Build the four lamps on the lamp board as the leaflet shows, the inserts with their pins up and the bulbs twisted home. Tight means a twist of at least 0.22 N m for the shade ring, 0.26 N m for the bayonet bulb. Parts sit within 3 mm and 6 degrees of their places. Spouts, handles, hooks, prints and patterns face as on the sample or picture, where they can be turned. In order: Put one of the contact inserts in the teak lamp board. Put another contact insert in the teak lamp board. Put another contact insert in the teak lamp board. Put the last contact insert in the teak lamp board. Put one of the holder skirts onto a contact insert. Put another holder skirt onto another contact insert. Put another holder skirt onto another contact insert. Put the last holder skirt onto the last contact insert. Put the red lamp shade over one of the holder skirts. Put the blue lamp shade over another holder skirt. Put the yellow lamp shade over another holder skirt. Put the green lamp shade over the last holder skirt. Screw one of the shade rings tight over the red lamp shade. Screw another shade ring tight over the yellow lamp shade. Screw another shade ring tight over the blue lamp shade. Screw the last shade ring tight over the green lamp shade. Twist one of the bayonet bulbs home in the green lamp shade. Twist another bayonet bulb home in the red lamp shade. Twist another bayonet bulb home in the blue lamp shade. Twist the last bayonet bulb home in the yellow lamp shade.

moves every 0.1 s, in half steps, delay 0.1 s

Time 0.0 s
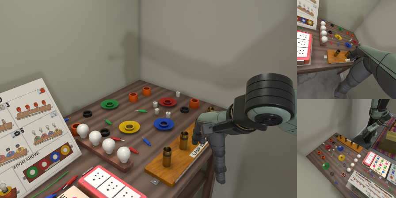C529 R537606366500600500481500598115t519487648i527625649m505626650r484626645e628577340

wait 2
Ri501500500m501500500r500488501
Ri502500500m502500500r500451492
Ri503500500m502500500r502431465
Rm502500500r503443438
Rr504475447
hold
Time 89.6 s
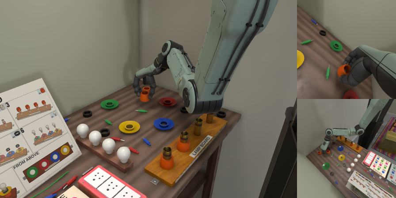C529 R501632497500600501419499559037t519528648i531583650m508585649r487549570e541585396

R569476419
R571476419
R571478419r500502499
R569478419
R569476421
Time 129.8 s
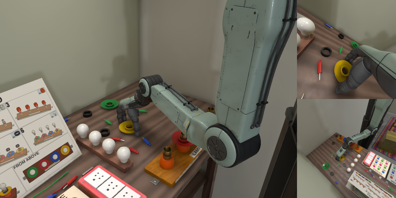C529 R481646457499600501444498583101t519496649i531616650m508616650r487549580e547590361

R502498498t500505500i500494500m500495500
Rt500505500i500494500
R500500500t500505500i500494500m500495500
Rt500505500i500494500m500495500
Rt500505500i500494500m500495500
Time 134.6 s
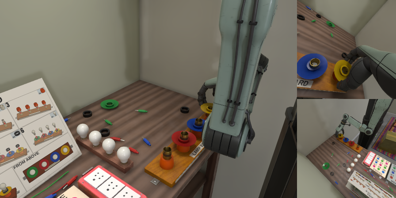C529 R566628464499600501444498583080t520505649i531604650m508604650r487551567e546590368

R500510500
R500510500
R500510500
R500510500
R500512500
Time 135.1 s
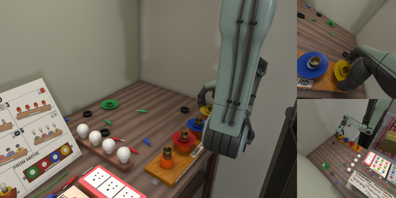C529 R566631464499600501444498583080t520505649i531604650m508604650r487551567e545590367

R500512500
R500510500
R500506500
hold
Rt499512500
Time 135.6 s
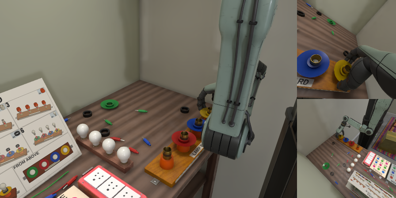C529 R566633464499600501444498583080t520505649i531604650m508604650r487551567e545590367

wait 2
Rt500506500i499496500m500498500
R500498500t501500500i500501500m500499500
Rt501500500m500501500
Rt501500500i500501500
Rt500499500i500501500m500501500
R500494500i500501500m500501500
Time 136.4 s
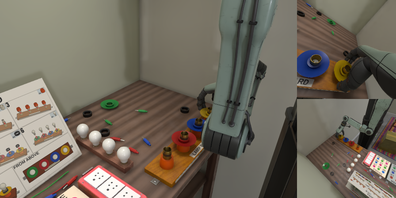C529 R566633464499600501444498583083t520504649i531606650m508606650r487551567e545590367

R498470500500496500500t500495500i500505500m500505500r500500501
R492444503500490500500t500492500i500509500m500509500r500498506
R464440514500486500500i500508500m500509500
R435452523500484500500t500498500r500499507
R414480531500484500500i499502500r500499506
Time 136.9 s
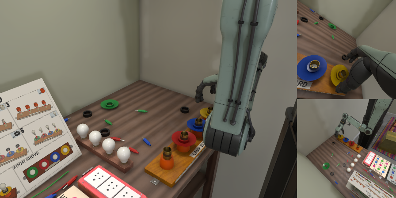C529 R561622466499600501438498578101t520495649i531615650m508615650r487549573e547590371

R404506536500484502500r500499505
R402518536500484502500r500499503
R402520536500484502500r500500502
R404522536502484502500
R401522538502484502500
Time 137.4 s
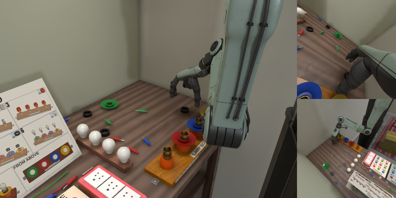C529 R534624475500600500426499568101t520496649i530617650m508616650r487548579e546589377

R401522538502484502500
R402522536502484502500
R402522536502484502500
R402522536502484502500
R402522536502484502500
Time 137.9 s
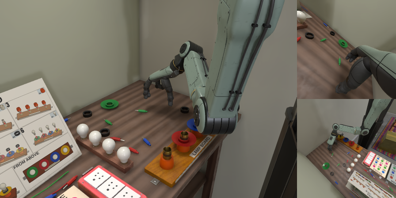C529 R507630485499600500417499555101t520496649i530617650m508616650r487548580e542587390

R401522538502484502500
R403520538500484502500
R402520536500482502500
R402522536502484502500
R403522538502484502500
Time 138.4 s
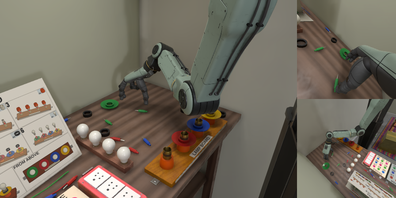C529 R479636495499600499409499541101t520496649i530617650m508616650r487548580e532580407

R408520536502484502500
R414518531502486500500
R431514525502490500500
R452510519502492502500
R477506510
